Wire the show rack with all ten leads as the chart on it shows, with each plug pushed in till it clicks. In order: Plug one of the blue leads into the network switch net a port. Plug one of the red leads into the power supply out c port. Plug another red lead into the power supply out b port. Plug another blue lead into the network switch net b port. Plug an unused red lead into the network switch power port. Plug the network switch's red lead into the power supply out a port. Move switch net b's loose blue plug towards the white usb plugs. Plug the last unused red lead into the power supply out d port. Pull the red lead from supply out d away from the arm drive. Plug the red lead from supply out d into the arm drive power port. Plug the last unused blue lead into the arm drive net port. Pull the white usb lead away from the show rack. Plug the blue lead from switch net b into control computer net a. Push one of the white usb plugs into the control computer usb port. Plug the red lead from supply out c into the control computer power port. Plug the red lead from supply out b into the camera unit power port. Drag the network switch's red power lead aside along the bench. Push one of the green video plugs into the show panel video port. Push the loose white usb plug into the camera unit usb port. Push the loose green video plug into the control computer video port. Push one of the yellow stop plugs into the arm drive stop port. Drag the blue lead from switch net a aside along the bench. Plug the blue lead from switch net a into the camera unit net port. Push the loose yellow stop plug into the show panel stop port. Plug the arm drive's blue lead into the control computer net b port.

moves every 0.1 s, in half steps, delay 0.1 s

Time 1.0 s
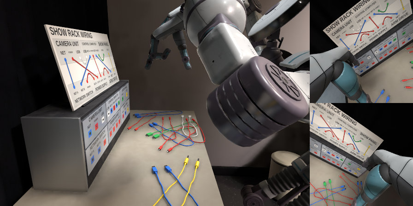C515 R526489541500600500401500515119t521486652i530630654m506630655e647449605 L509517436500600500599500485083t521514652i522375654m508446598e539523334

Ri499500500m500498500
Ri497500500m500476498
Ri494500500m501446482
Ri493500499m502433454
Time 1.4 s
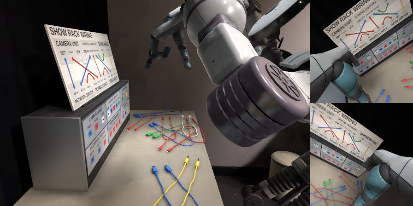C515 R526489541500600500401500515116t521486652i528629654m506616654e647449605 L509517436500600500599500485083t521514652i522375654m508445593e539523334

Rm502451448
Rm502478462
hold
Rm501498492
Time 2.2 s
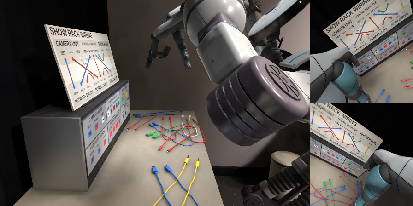C515 R526488541500600500401500515083t521486652i522625654m508555593e647449605 L509516436500600499599499485083t521514652i522375654m508445593e539523335

R503450500e504458498 L502450501e492472514
R503446500e504458495 L501446498499500502500e494464513
R501454498e502460497 L500452500e497466510
R500462500e504462498 L500462500e501468506
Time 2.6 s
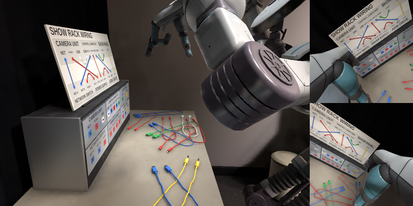C515 R527477541500600500401500515084t521486652i522625654m508555593e647441604 L510505436500600500599500485083t521514652i522375654m508445593e537517338

R499464502500500503500e504462498 L498464499e503468502
R500462500e504460498 L498464499e503466502
R500464500500500500500e500458497 L499464502e504466501
R497474500e498458499 L499474502e507470498
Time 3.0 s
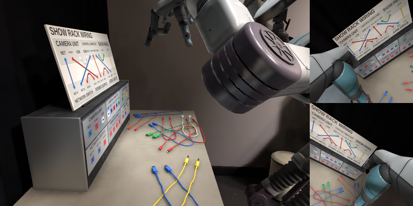C515 R527469541499600500401499515084t521486652i522625654m508555593e648432604 L510497436500600499599500485083t521514652i522375654m508445593e538510339

R494492501500500497500e496474499 L497492500501500498500
hold
R497504500500500500500
hold
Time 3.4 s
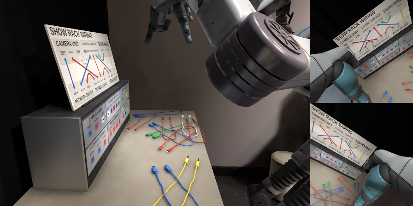C515 R526467541501600500401501515084t521486652i522625654m508555593e647427603 L509496436501600500599499485083t521514652i522375654m508445593e539507338

hold
hold
R500498500 B493497502
B480492505
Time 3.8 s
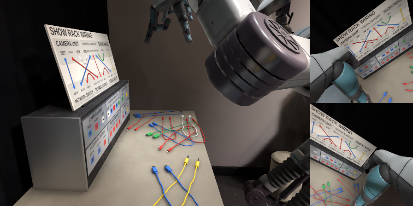C515 R526467541500600500401500515084t521486652i522625654m508555593e647427603 L510495436500600500599500485083t521514652i522375654m508445593e539506338

B466486509
L518492504499500502500 B455481512
B449478513
B448478513
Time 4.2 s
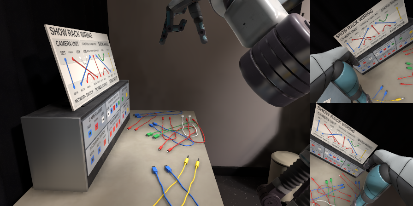C515 R540467541500600500401500512084t521486652i522625654m508555593e657427606 L526496436501600500599499488083t521514652i522375654m508445593e555506339

B454481512
B465486510
B479491506
hold
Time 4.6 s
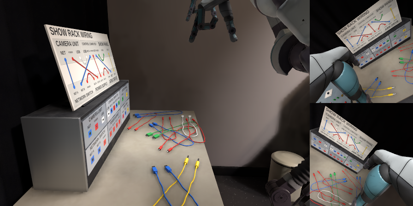C515 R559466543499600500400499509084t521486652i522625654m508555593e673427612 L548495437500600499600500491083t521514652i522375654m508445593e580506341

hold
B500500500
L496504499
L508500503503500500500
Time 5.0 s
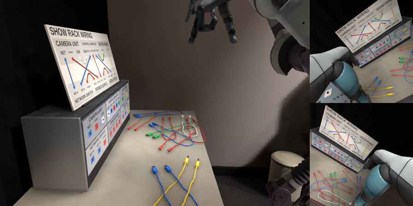C515 R557467542500600500400500508084t521486652i522625654m508555593e675427613 L547496437501600500600499491083t521514652i522375654m508445593e583507341

L510502510505500497500
L503510515509498492500e502500497
L497520520513498487500e505502494
L499522524516496482500e502506497
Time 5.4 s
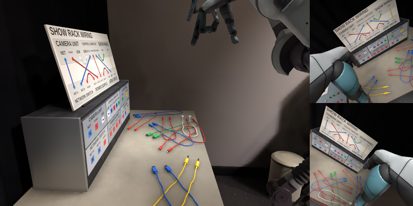C515 R559467542500600500400500508084t521486652i522625654m508555593e675427613 L549497440505600505600496492083t521514652i522375654m508445593e583507341

L505524529522496479500e502514497
L510524536524494476500e504512495
L512528540527490473500e505514494
L512526543530488468500e507516491
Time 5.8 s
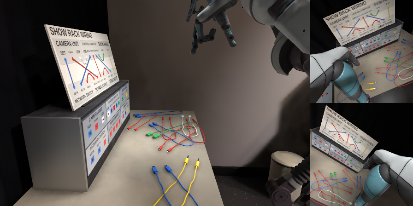C515 R558467542500600500400500508084t521486652i522625654m508555593e675427613 L551502447520596520598480494083t521514652i522375654m508445593e584509340

L512526546534486461500e509520489
L511522547536482455500e509514492
L513518548537478450500e510518490
L513512548538472443500e509520492
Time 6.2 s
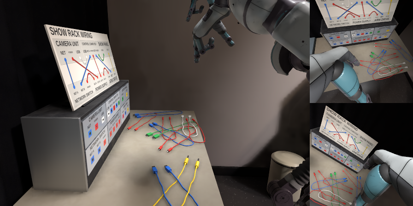C515 R558467542500600500400500508084t521486652i522625654m508555593e675427613 L555507459543578546588453498083t521514652i522375654m508445593e585512339

L510506549537468437500e509520492
L501498547539466431500e513526487
L492492542538462426500e514524488
L480488538535458418500e513522490
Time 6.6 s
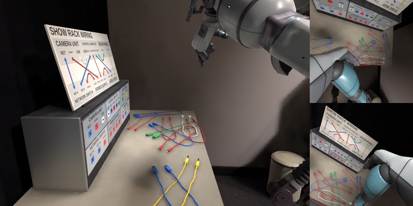C515 R558467542500600500400500508084t521486652i522625654m508555593e675427613 L557506470556537574557418498083t521514652i522375654m508445593e587516337

L468486531532456411500e516522487
L451488523533454404500e517526485
L435488515530454398500e517526485
L418494504528454394500e517526488
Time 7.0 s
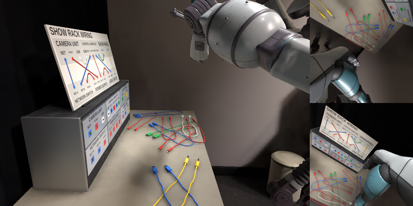C515 R558467542500600500400500508084t521486652i522625654m508555593e675427613 L548501478534484593496401485083t521514652i522375654m508445593e590521335

L402504491527452389500e520524488
L391520480525454385500e522526485
L384534472525456382500e518522486
L382548465525456382500e518520486
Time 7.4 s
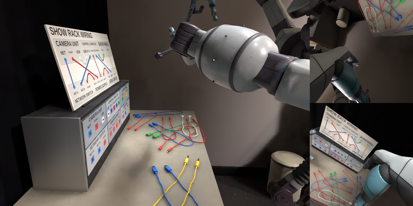C515 R558467542500600500400500508084t521486652i522625654m508555593e675427613 L524501476476463590434438457083t521514652i522375654m508445593e593526333

L387560459526458383500e522516485
L396566454527460386500e518504486
L410572452526462390500e520502485
L425574453526462396500e516496487
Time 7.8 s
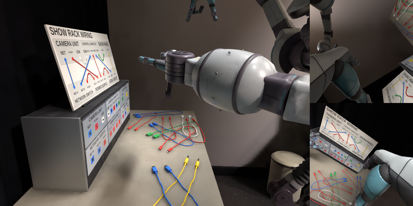C515 R558467542500600500400500508084t521486652i522625654m508555593e675427613 L499515466429492570429513430083t521514652i522375654m508445593e596528330

L440570457526462400500e517490485
L454568458526464406500e516486487
L467564458527462411500
L477566459526462416500
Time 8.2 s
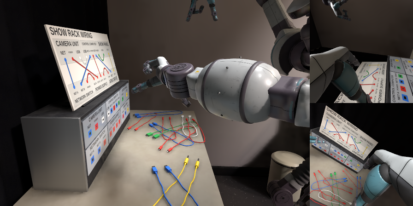C515 R558467542500600500400500508084t521486652i522625654m508555593e675427613 L486532456423537552479563425083t521514652i522375654m508445593e599526328

L487564459525462420500
L494562459526462426500
L499564456525460430500e513482490
L506564457523458432500e514478488
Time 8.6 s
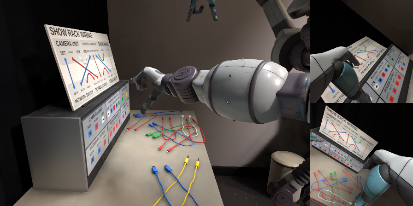C515 R558467542500600500400500508084t521486652i522625654m508555593e675427613 L484548447441568543539571441083t521514652i522375654m508445593e602521325

L510560455523458439500e513478490
L516560457520460442500e512482492
L519556457518460448500e511482493
L521552458517462452500e509482495
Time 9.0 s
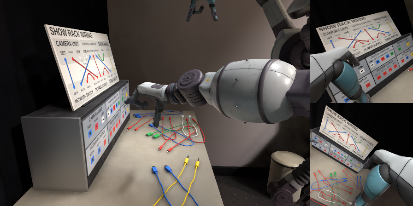C515 R558467542500600500400500508084t521486652i522625654m508555593e675427613 L488561438464583542581550471083t521514652i522375654m508445593e605518323

L523550462514464457500e512488492
L523544465513466462500e511492493
L525540466509468466500e509490495
L522534469508472471500e505486497
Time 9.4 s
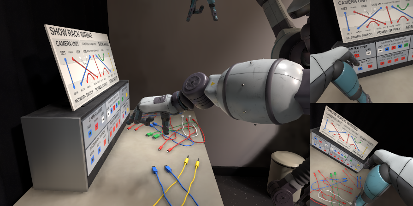C515 R558467542500600500400500508084t521486652i522625654m508555593e675426613 L494573428480587544598521503083t521514652i522375654m508445593e609514321

L523532475506474474500e507492495
L520528478505478478500e505496497
L515516481502482484500e505492497
L514518486501486486500e501494498
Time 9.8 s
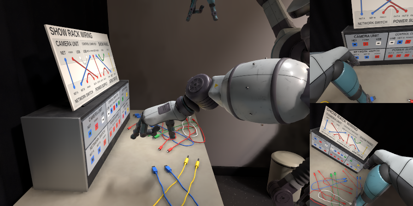C515 R558467542500600500400500508084t521486652i522625654m508555593e675427613 L498578424486588546598506519083t521514652i522375654m508445593e610513320

L509508492502492491500e499496502
L504506495501496496500e500498500
hold
hold
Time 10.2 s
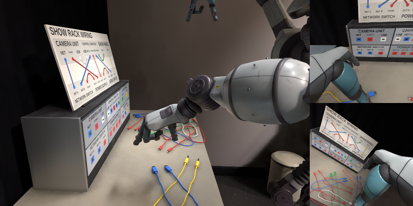C515 R558467542500600500400500508084t521486652i522625654m508555593e675427613 L500580422488588546597500524083t521514652i522375654m508445593e610513320

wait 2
R499500502499502502500
R499502504496504502500
R499502507492506501500
R497500510489508501500
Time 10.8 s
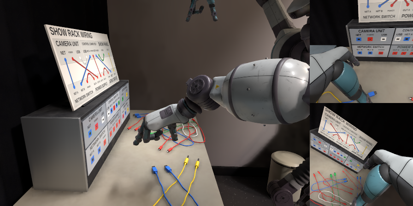C515 R558467543499600498401499510084t521486652i522625654m508555593e676427613 L500580422488588546597500524083t521514652i522375654m508445593e610512320

R494500513485510503500e513510510
R495500516480512502500e517512514
R496500518478516503500e518518516
R494502521475518503500e518522519
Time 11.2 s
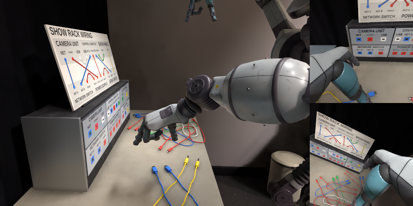C515 R557467545497599486402500519084t521486652i522625654m508555593e678430616 L500580422488588546597500524083t521514652i522375654m508445593e610512320

R491502524472520503500e520526523
R492500527468522505500e523530526
R490502528463524504500e524534527
R489502530460526502500e523536529
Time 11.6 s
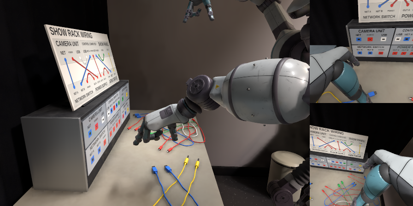C515 R554467550489592461407504536084t521486652i522625654m508555593e683437622 L500580422488588546597500524083t521514652i522375654m508445593e610513320

R488502531458528502500e523540529
R485502534455528502500e525544530
R486504537450530501500e525548533
R485504539446530501500e522552533
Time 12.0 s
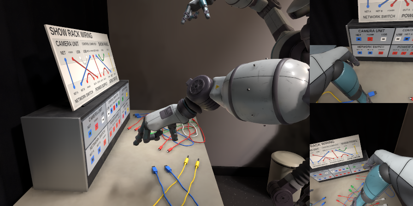C515 R551467556479577439415516550084t521486652i522625654m508555593e687444627 L500580422488588546597500524083t521514652i522375654m508445593e610513320

R483506540443530498500e520556533
R481508543440530496500e518562532
R479510542437532496500e516564531 L500500500
R478514541434532493500e514568531
